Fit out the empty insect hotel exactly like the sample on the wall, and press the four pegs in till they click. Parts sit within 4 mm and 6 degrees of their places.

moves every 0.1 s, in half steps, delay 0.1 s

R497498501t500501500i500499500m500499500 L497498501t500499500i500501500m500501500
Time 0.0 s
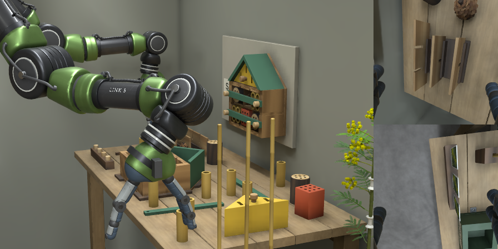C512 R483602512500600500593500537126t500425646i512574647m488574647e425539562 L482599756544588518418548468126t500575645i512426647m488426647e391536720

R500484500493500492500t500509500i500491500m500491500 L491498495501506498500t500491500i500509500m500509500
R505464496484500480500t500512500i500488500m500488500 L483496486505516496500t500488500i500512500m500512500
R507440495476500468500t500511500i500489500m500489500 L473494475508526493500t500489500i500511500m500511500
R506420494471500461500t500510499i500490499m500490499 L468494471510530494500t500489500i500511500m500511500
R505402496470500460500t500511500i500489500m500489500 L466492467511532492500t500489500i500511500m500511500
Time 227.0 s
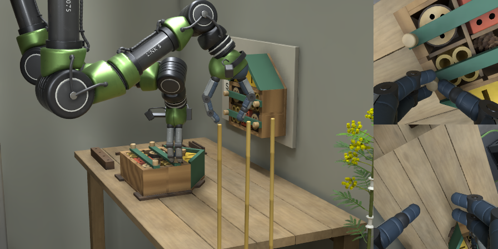C512 R523571604500600500400500495040t500471645i512528646m488528647e436550565 L492611656499600492513508599004t500510643i512491646m488489646e405548657

L498498499t500509501i500489500m500491500
L498486499t500523503i500477501m500481500
L496472503t500530502i500472500m500479500
L487452515t500528501i500482500m500486500
L473438535503498499500t500508500i500494500m500494500
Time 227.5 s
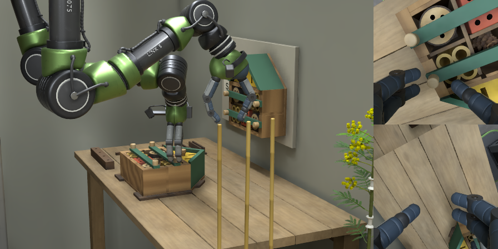C512 R524571604500600500400500495040t500471645i512528646m488528647e436550565 L492608657499600492513508599048t500534645i512468646m488469647e405548657

L455434560t500497500
L442438582503500499500
L434446596504500500500i500502500
L428452604504500500500
L427460606504500500500
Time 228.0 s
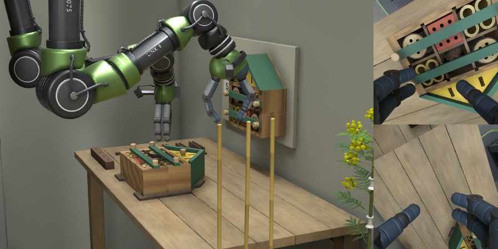C512 R523571604500600500400500495040t500471645i512528646m488528647e436550565 L482596670500600494512506599052t500535645i512466646m488466647e396549660

L426464607504500500500
L426470607505500498500
L423472608507500499500
L423476608
L424478606506500501500
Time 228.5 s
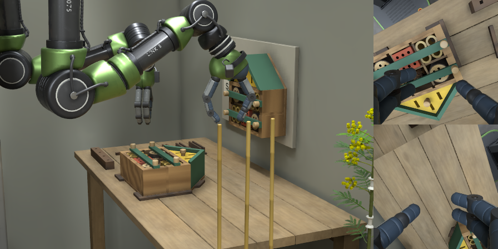C512 R523571604500600500400500495040t500471645i512528646m488528647e436550565 L467589692500600497512503599051t500535645i512467646m488466647e383550661

L428482604506500501500
L434486596
L453490568504500500500
hold
L489496512
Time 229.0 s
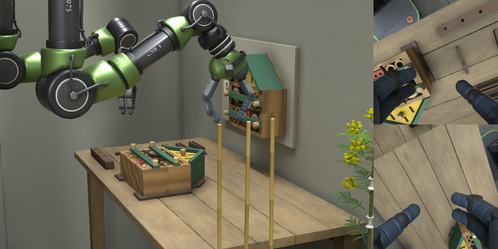C512 R523571604500600500400500495040t500471645i512528646m488528647e436550565 L454586711500600499512501599051t500535645i512467646m488466647e376550658

L496498503
hold
hold
hold
hold
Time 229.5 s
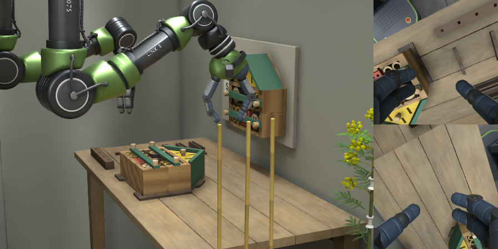C512 R523571604500600500400500495040t500471645i512528646m488528647e436550565 L454586712500600500512500599051t500535645i512467646m488466647e376550658

hold
hold
hold
hold
hold
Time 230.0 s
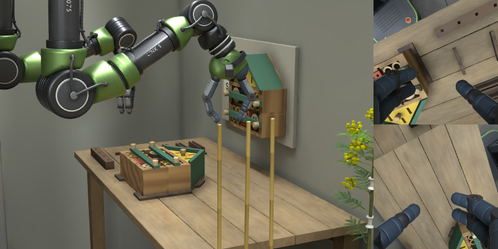C512 R523571604500600500400500495040t500471645i512528646m488528647e436550565 L454586712500600500512500599051t500535645i512467646m488466647e376550658

done
